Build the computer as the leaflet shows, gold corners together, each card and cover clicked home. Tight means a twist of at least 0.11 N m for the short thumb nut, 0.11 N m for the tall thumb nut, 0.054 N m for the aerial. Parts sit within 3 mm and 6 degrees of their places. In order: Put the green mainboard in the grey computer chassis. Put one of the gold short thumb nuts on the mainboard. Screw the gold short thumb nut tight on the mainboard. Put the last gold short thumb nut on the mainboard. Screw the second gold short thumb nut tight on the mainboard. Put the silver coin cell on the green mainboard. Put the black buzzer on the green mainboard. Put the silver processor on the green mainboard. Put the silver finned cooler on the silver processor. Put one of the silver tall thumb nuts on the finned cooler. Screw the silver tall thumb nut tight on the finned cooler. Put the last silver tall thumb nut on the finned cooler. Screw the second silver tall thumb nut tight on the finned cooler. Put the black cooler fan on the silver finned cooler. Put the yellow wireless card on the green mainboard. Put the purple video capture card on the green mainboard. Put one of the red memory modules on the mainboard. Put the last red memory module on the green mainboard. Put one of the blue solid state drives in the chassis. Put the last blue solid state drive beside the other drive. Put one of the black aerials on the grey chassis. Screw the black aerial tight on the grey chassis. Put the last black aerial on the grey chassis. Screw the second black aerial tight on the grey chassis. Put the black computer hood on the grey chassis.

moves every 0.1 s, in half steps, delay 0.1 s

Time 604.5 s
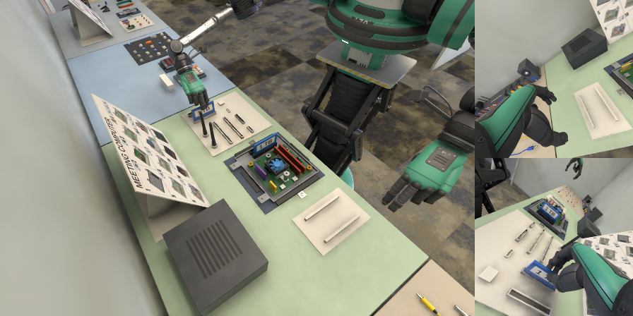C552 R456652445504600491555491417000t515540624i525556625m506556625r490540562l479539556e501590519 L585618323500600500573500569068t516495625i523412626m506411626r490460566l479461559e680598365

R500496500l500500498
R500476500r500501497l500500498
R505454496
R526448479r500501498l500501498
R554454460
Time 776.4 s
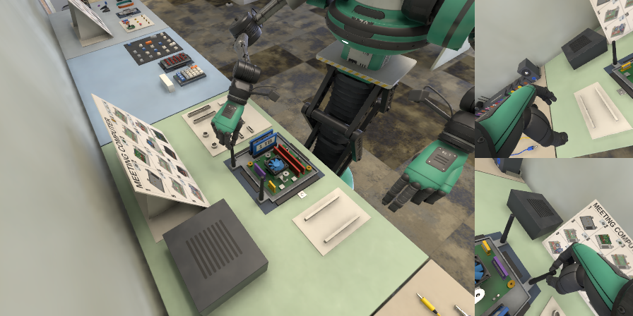C552 R487639381495600497444495417000t515535624i516556625m507544567r490540559l479540554e502602488 L586618323500600500573500569068t516495625i523412626m506411626r490460566l479461559e680598365

hold
Rm500500497r499501498l500501498
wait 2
R500498500500506500500m500501499r500502499l500501499
R500498500499518498500
R500498500499528498500
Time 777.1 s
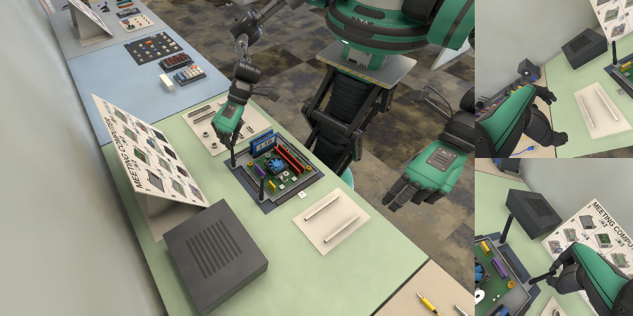C552 R487639381496600497441495419000t515535624i516556625m507545563r490542556l478542551e502602487 L586618323500600500573500569068t515495625i523412626m506411626r490460566l479461559e680598365

R500498500499532498500
R500498500500532500500
R500498500498532501500t503511496i502490496
R500498500498532501500t503507498i501494498
R500498500499532498500m500500501l500500501
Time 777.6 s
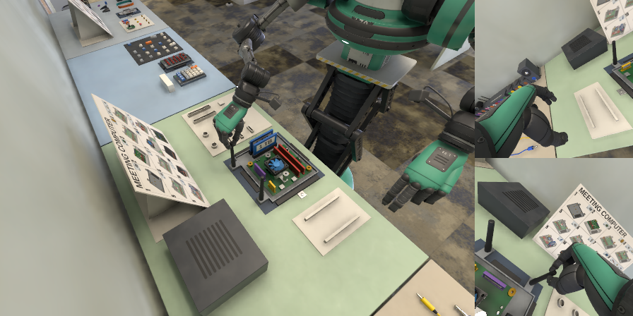C552 R487640381496600497421495439000t513535624i516555625m507545563r490543556l478542551e505605483 L586618323500600500573500569068t515495625i523412626m506411626r490460566l479461559e680598365

R500498500499532498500r500500501
R500498500500532500500t504508498
R500498500498532501500t505509498
R500498500498532501500
R500500500500488500500
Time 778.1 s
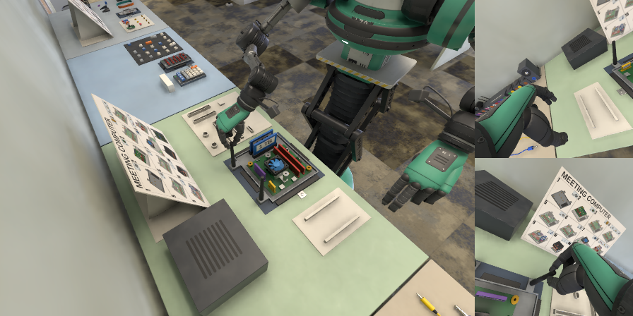C552 R487640381496600497407495464000t513535624i516556625m507545564r490542557l478542552e508607477 L585618323500600500573500569068t515495625i523412626m506411626r490460566l479461559e680598365

hold
hold
hold
hold
Rt502504499i500497499
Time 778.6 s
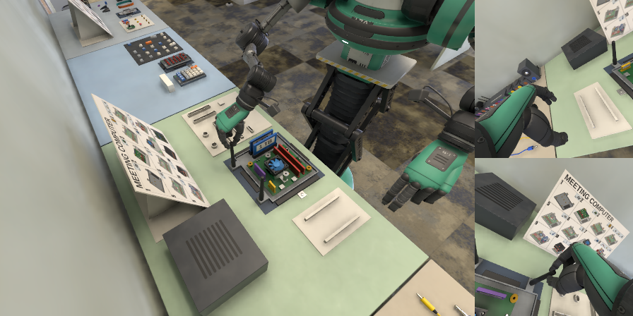C552 R487640381496600497410495457000t514535624i516556625m507545564r490542557l478542552e508607478 L585618323500600500573500569068t515495625i523412626m506411626r490460566l479461559e680598365

Rt501500500i500499500
Rt500499500i500501500
Rt500498500i500502500
Rt501498500i500502500
Rt501498500i500502500
hold
Rt501500500i500502500m500500502r500499502l501498502
Ri499502500m500499506r500499504l500499503
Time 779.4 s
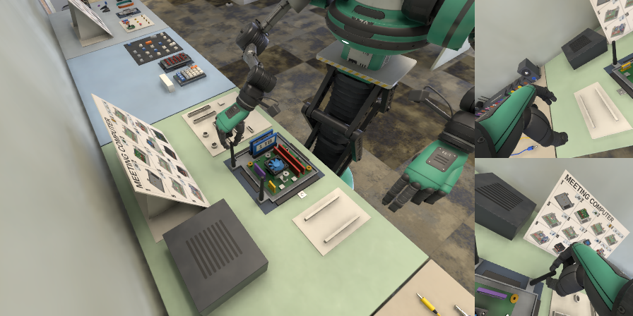C552 R487640381496600497410495457005t514531625i516559625m507545564r490542557l478542552e508607478 L586618323500600500573500569068t516495625i523412626m506411626r490460566l479461559e680598365

Rt501501500m500499504l501498505
Rm500497505
Rm499499504r500498504l500500503
Rm499499504l500500502
Rr500499503
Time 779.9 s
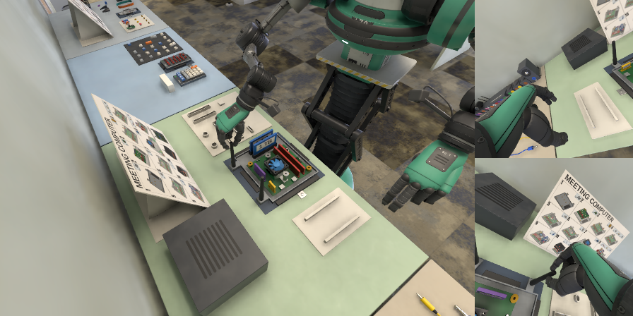C552 R487640381496600497410495457004t515532625i515561625m506542571r490540563l478540557e508607478 L586618323500600500573500569068t515495625i523412626m506411626r490460566l479461559e680598365

R500500500500486500500m500501502r500500502l500500501
R500500500503462501500l500500501
R499500503503444501500
R499500503503436501500r500501501
R501500502503434501500m500500501
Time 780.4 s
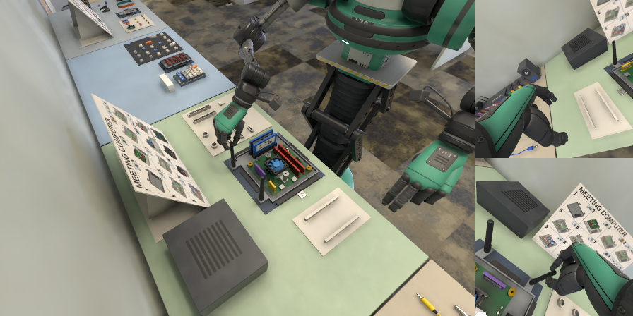C552 R487640381496600497426495433004t515532625i515561625m506543574r490540565l478540559e505606483 L586618323500600500573500569068t515495625i523412626m506411626r490460566l479461559e680598365

R500498500503434501500l501499501
R500498500501438502500
R500500500501442502500
R500502500503446501500
R498500501502450499500
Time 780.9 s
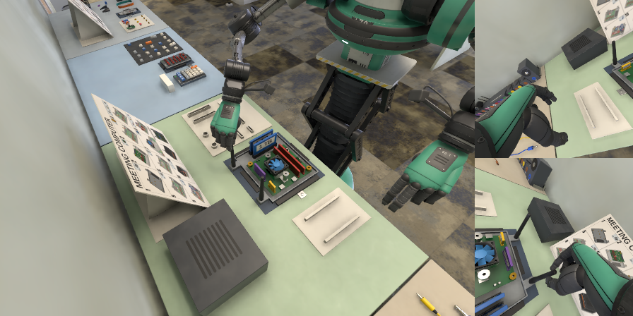C552 R487640381495600497473496404004t515532625i515561625m506543575r490541566l479539560e501600490 L586618323500600500573500569068t515495625i523412626m506411626r490460566l479461559e680598365

R498498501500466500500
R500498500
hold
hold
hold
hold
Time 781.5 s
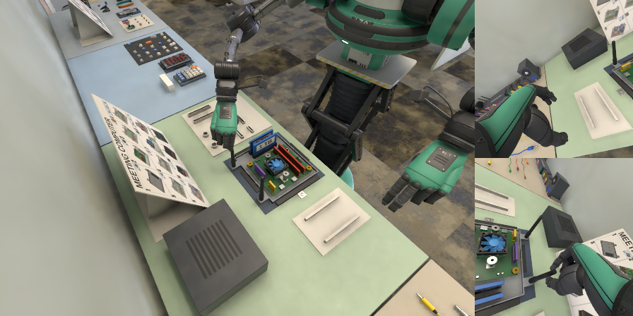C552 R487640381496600497492497400004t515532625i515561625m506543575r490541566l479539560e499598490 L586618323500600500573500569068t516495625i523412626m506411626r490460566l479461559e680598365

hold
Rt500506500i500495500
hold
Rt500506500i500495500
Rt501503499
Rt501508497i501493497m500500498r500500498l500501498
Rt501513495i502488495m500500497r500500497l500500497
Rt501514495i502487495m500500497l501500497
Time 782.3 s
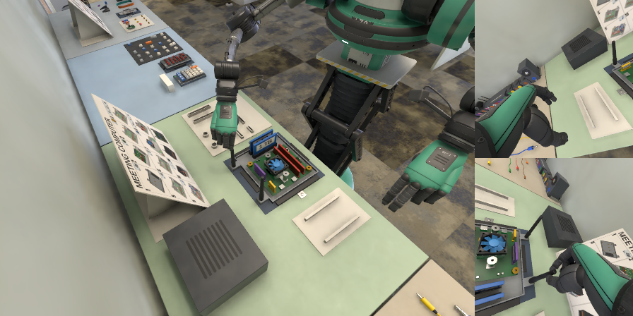C552 R487640381496600497492497400000t515536625i516557626m506543574r490541565l479539559e499598490 L586618323500600500573500569068t516495625i523412626m506411626r490460566l479461559e680598365

Rm500500497r500500497l501500497
Rm500500497r500500497
Rm500500497l500500498
Rm500500497r500500497l500500498
hold
Rm500500497r500500497l500501498
hold
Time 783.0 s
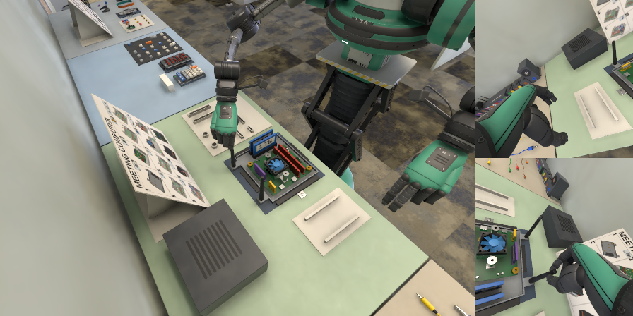C552 R487640381496600497492497400000t515537624i516557625m506544568r491540559l479539554e499598490 L585618323500600500573500569068t516495625i523412626m506411626r490460566l479461559e680598365

Rm500500497r499501498l500501498
hold
hold
Rm500501498r500501499l500501499
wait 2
R500498500500504500500r500502499
R500498500500512500500
R502498499499518498500
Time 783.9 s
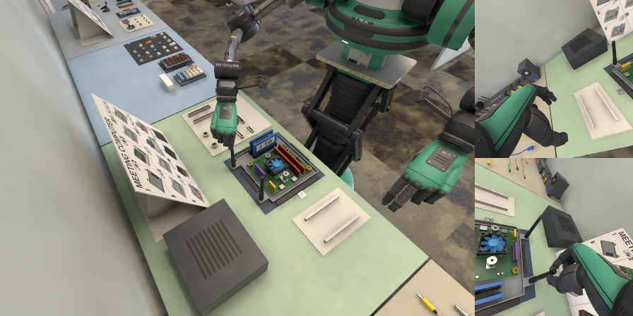C552 R487640381496600497491497400000t515537624i516557625m507545563r490542556l478541551e499598490 L585618323500600500573500569068t516495625i523412626m506411626r490460566l479461559e680598365

R500498500499522498500
R500498500500524500500
R500498500500522500500
R500498500498522501500
R500498500498522501500t504514496
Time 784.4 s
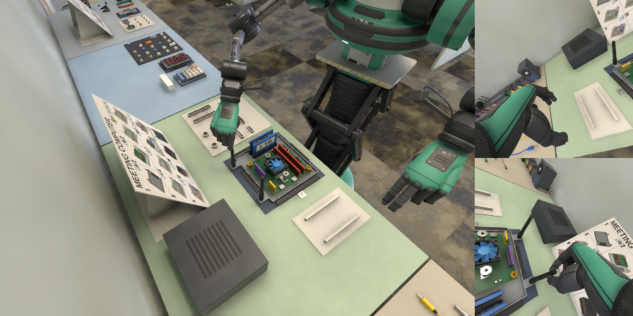C552 R487640381496600497473496404000t513537624i516557625m507545563r490543556l478542551e500600490 L586618323500600500573500569068t515495625i523412626m506411626r490460566l479461559e680598365

R500498500500522500500
R500498500499522498500
R500498500499524498500
R500498500500524500500
R500498500498522501500
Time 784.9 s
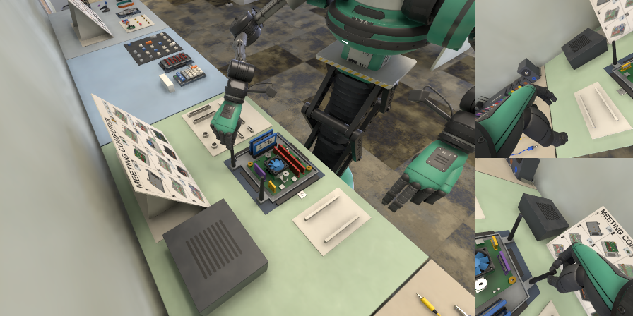C552 R487640381497600497454496412000t513537625i516556625m507545563r490543556l478542551e502602489 L586618323500600500573500569068t515495625i523412626m506411626r490460566l479461559e680598365

R500498500498522501500
R500498500500522500500t507514495i502489496
R500500500500492500500
hold
hold
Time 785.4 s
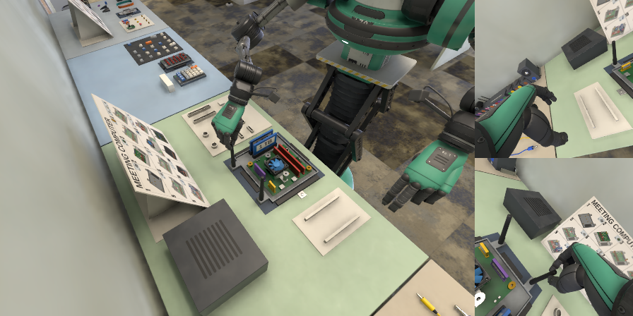C552 R487640380496600497443495418000t512537624i516556625m507545563r490543556l478542551e503604487 L586618323500600500573500569068t515495625i523412626m506411626r490460566l479461559e680598365

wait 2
Rt504508498i500494498
Rt500501500i500499500
Rt500499500i500501500
Rt500499500i500502500
Rt501498500i500502500
Rt501498500i500503500
Ri500502500
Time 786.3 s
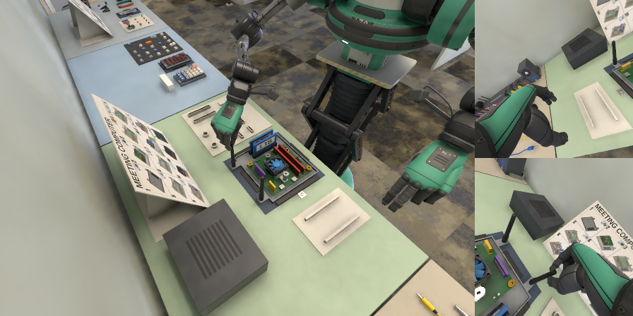C552 R487640381496600496446495416003t512534625i516559626m507545563r490543556l478542551e503603488 L586618323500600500573500569068t515495625i523412626m506411626r490460566l479461559e680598365

Rm500500501r500499501l500500501
Rt502499500m500499505r500498504l500499504
Ri499500500m500499504r500499503l501497504
Rt502500500i499500500m500499507r500498506l501498505
Rm500500504r500499504l500500503
Rm500501504r500500504l500500503
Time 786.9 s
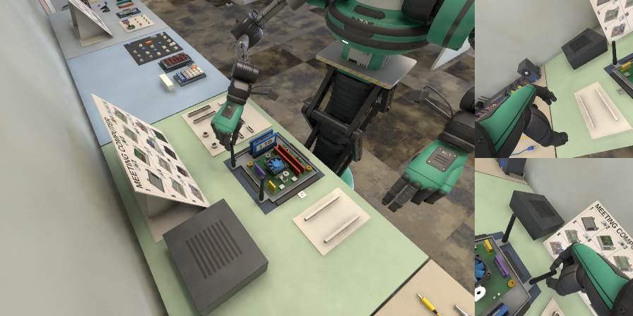C552 R487640381496600496446495416004t514532625i516561626m507543568r490541560l479539555e503603488 L586618323500600500573500569068t516495625i523412626m506411626r490460566l479461559e680598365

Rm500500502r500500502
Rm500500502r500500502l500500502
R500492500t501499500i500501500m500500502r500500502l501500502
R500478500m500500502r500500502
R498466501
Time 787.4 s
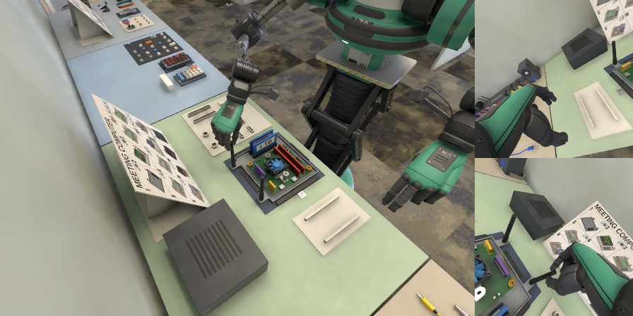C552 R487639381496600496446495416005t515532625i515561626m507544573r490541565l479539559e503603488 L586618323500600500573500569068t515495625i523412626m506411626r490460566l479461559e680598365

R498464501
R501472502
R502484499
R500494500
hold
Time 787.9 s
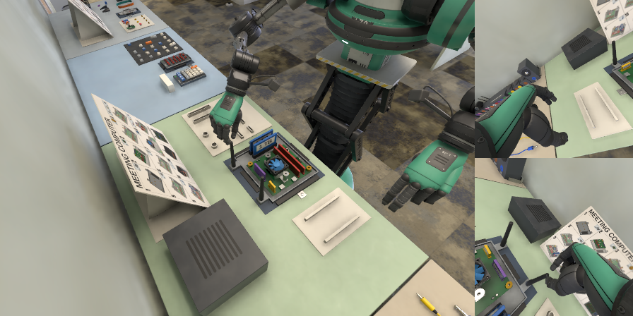C552 R487632381496600496446495416006t515532625i515562626m507544574r490541566l479539560e502601487 L586618323500600500573500569068t515495625i523412626m506411626r490460566l479461559e680598365

hold
Rt500499500i500502500m499500501
Rt499491502i500512502m499500510
Rt499476502i500525502m498507529
Rt500464500i503535500m498535546
Rt501466497i506531497m498553539
Rt501478496i506519496m500552520
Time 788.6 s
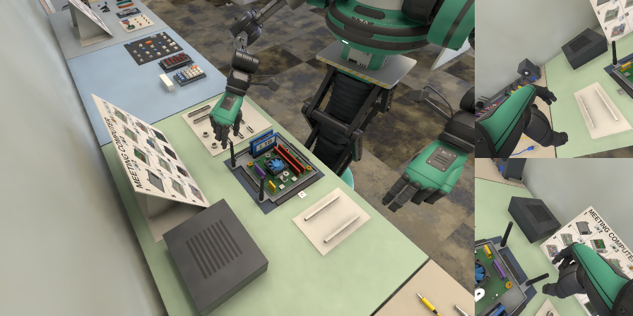C552 R487632381496600496446495416044t514510627i516587628m504552606r490541566l479539560e502601487 L586618323500600500573500569068t515495625i523412626m506411626r490460566l479461559e680598365

Ri505508498m503532504
Ri503503499m503514499
hold
R500500500498500496500t500504501i501495500m500494499
R498500501496500491500t500510501i500490500m500488500
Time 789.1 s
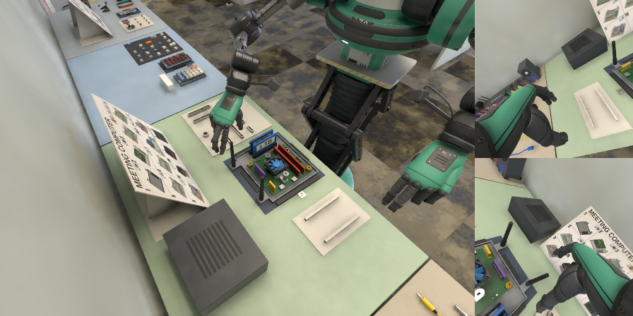C552 R487632381496600496446495416096t515488623i523604625m506606625r490541566l479539560e502601487 L586618323500600500573500569068t516495625i523412626m506411626r490460566l479461559e680598365

R497500503492500486500t500513501i500490500m500487500
R497500503491500484500t500513500m500487500
R497500503491500484500t500512500i501493499m500488500
R496500502490500483500t500513500i500490500m500488500
R498500501490500483500t500513500i500489500m500488500
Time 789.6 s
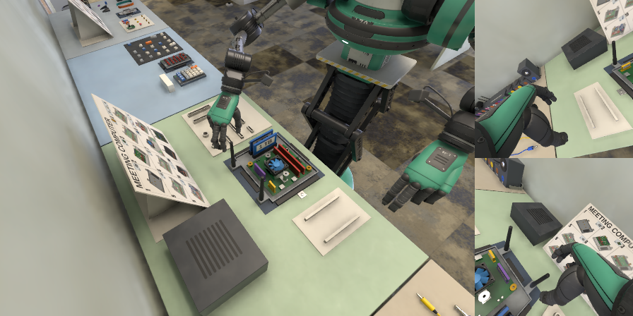C552 R487632381507599490446496416069t515505624i523590626m506587625r490541566l479539560e502602490 L586618323500600500573500569068t515495625i523412626m506411626r490460566l479461559e680598365

R498500501491500484500t500511500i500488500m500488500
R497500503491500484500t500510500i500488500m500488500
R495500504491500484500t500509500i500488500m500489500
R497502503490500483500t500509500m500495500
R498500501490500483500t500503500i500494500m500497500
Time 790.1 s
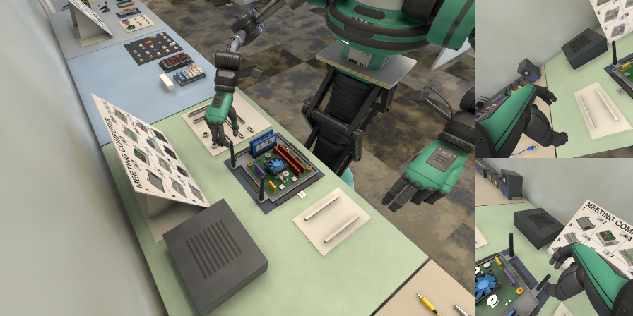C552 R487632381522596481445496416033t515522624i524571626m506568625r490541566l479539560e503603494 L586618323500600500573500569068t515495625i523412626m506411626r490460566l479461559e680598365

R498502501491500484500t500503500i500496500
R496500502491500484500t500502499i500498499m500498499
R497502503491500484500t500507498i500496499m500496499r500500498l500500498
R496500502490500483500t499500500i500499500m500501500r500499500l499500500
R499502503493498484500t500503500i500498500m500499500r500500499l500500499
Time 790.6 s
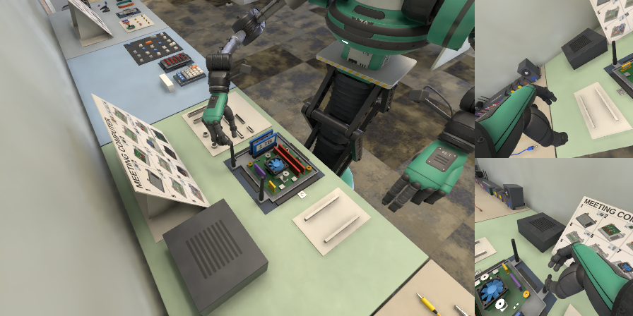C552 R487632381536589473445497417020t515529624i524564625m506564624r490541566l479539559e504604496 L586618323500600500573500569068t516495625i523412626m506411626r490460566l479461559e680598365

R498500501491498484500t500506499i500497499m500498499r500500498l500501498
R498500501491500484500t500500501i500501500m500501500r500500501l501500501
R498502501490500483500t500497501m500502501
R499502503490500483500i500503501
R499502503491500484500
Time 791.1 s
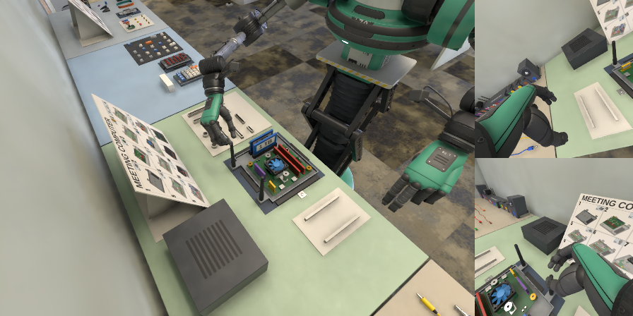C552 R487632381549581466445498416018t515531624i524563625m506564625r490540566l479539559e505606497 L586618323500600500573500569068t516495625i523412626m506411626r490460566l479461559e680598365

R498502501491500484500
R498502501491500484500e503504503
R496502502491500484500
R497502503491500484500
R498504501493500485500
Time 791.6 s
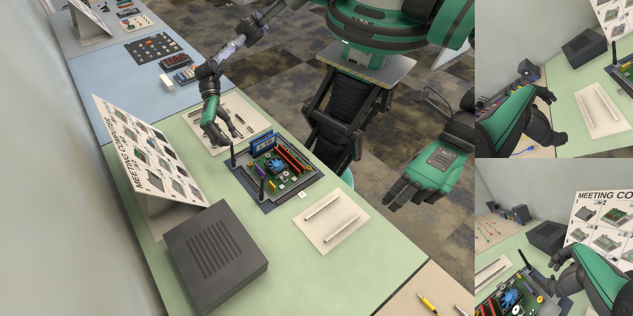C552 R487632381559570460445499416021t515529625i524565625m506565625r490540566l479539560e507607498 L586618323500600500573500569068t515495625i523412626m506411626r490460566l479461559e680598365

R500510500
R500516500
R501518502
R500518500
R500518500
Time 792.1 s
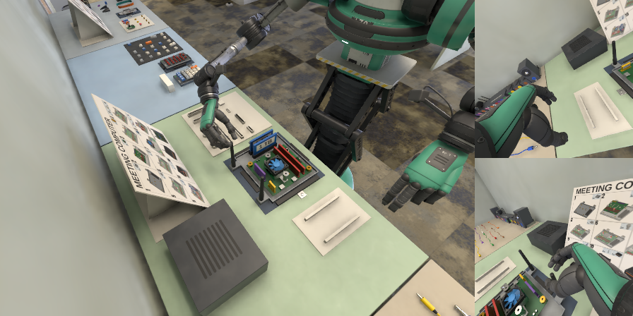C552 R487635381564564458445500416021t515529625i524565625m506565625r490540566l479539560e508609497 L586618323500600500573500569068t515495625i523412626m506411626r490460566l479461559e680598365

R500518500
R500518500
R500514500
R501508502
hold
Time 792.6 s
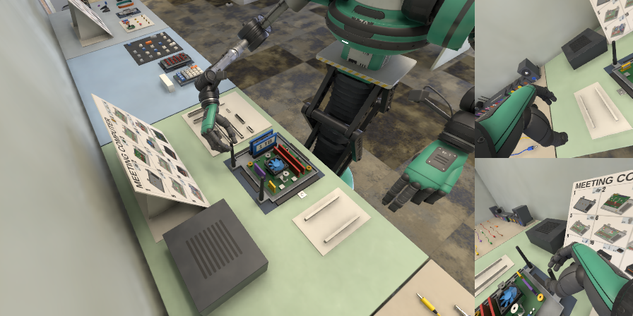C552 R487640381564564458445500416021t515529625i524565625m506565625r490540566l479539560e509611496 L586618323500600500573500569068t515495625i523412626m506411626r490460566l479461559e680598365

hold
hold
hold
R499496498497500499500
R499494498
hold
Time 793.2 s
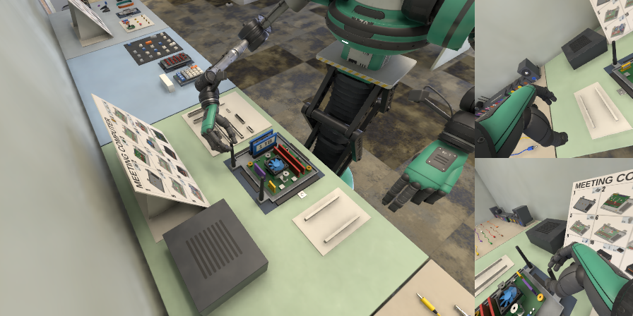C552 R487640381564564457445499417021t515529625i524565625m506565625r490540566l479539560e510611497 L586618323500600500573500569068t515495625i523412626m506411626r490460566l479461559e680598365

hold
Rt500504500i500497500m500497500
Rt500506500i500495500m500495500
Rt500506500i500495500m500495500
Rt500505500i500494500m500495500
Rt500505500i500494500m500495500
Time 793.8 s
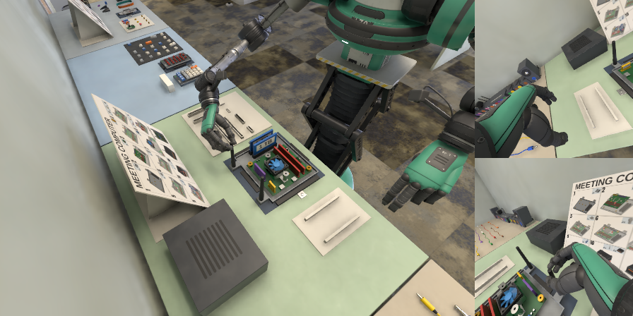C552 R487639381564564457445499417011t515534625i524560626m506560625r490540566l479539560e510611496 L586618323500600500573500569068t515495625i523412626m506411626r490460566l479461559e680598365

Rt500505500i500494500m500495500
Rt500500499m500495500
Rt501509497i499495498m500496498r500500499l500500499
Rt503525490i497489495m499490494r500500497l500500498
Rt505538481i496483491m499484490l500500497
Rt505539478i496481491m499483490r500500497
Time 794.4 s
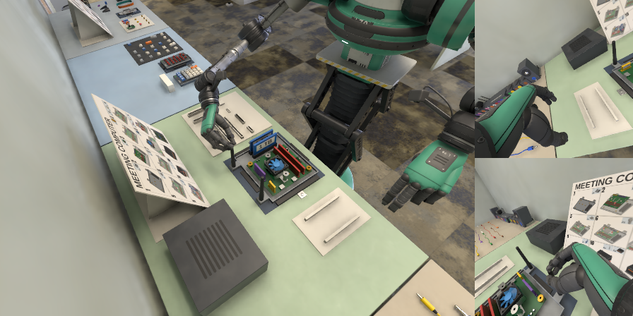C552 R487639381564564457445499417004t515536624i524555626m506556625r490540565l479539559e510611496 L585618323500600500573500569068t516495625i523412626m506411626r490460566l479461559e680598365

Rm501483490r500500497l501501497
Ri496481491m504483490r500500497
Ri499478490r500500497l501501498
Rt506537480r500500497l500500498
hold
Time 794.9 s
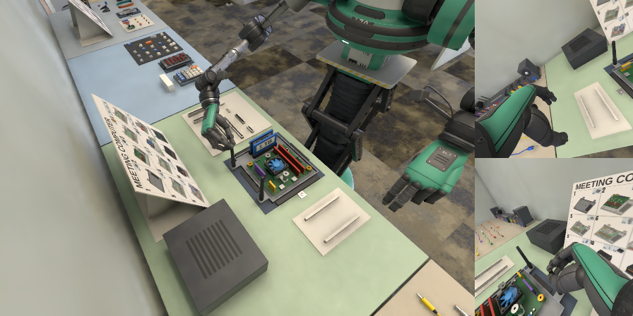C552 R487640381564564457445499417001t515539624i525555626m504556625r491540560l479540555e510611497 L586618323500600500573500569068t516495625i523412626m506411626r490460566l479461559e680598365

Ri494480490r499501497l500500498
hold
hold
R500498500500512500500t504537479r500501499l500501499
R503498501500524500500
R503498503499530498500
